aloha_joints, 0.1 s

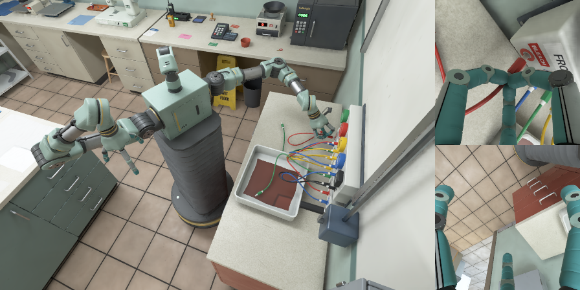R joints 164 69 -107 122 -110 163 115, 218 -344 441, 0 0 -100, 57 82 0, 142, tips 0 -82 147, 71 41 147, -71 41 147. L joints 79 77 -90 93 75 -61 -113, 554 566 106, 55 22 -80, 75 29 60, 2, tips 0 9 130, 9 -2 134, -8 -2 134. Torso joints 430. Base. Camera 852 -349 1132, -51 33 -79, 63 77 -8
[1.375, 1.340, -1.577, 1.631, 1.311, -1.065, -1.971, 0.01, 0.000, 0.009, 0.130, 0.009, -0.002, 0.134, -0.008, -0.002, 0.134, 2.864, 1.198, -1.872, 2.131, -1.919, 2.840, 2.010, 1.00, 0.000, -0.082, 0.147, 0.071, 0.041, 0.147, -0.071, 0.041, 0.147, 0.430, 0.000, 0.000, 0.000]

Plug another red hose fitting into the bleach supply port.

[1.375, 1.328, -1.574, 1.603, 1.320, -1.058, -1.993, 0.00, 0.000, 0.004, 0.127, -0.005, 0.003, 0.123, 0.007, 0.004, 0.123, 2.862, 1.197, -1.871, 2.131, -1.918, 2.838, 2.011, 1.00, 0.000, -0.082, 0.147, 0.071, 0.041, 0.147, -0.071, 0.041, 0.147, 0.430, 0.000, 0.000, 0.000]
